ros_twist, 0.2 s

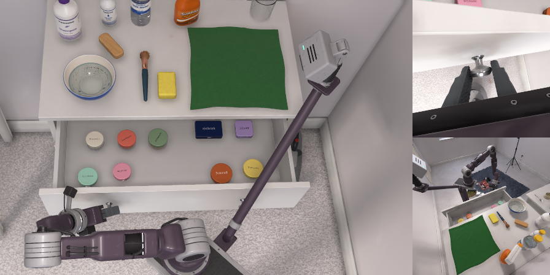R 374 22 830, -11 -64 -76, -58 -58 57, 34. Camera -34 312 2328, 22 -40 -89, -75 -65 11

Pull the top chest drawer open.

twist: {linear: {x: 0.000, y: 0.000, z: 0.000}, angular: {x: 0.00, y: 0.00, z: 0.00}}
gripper: {position: 0.058}
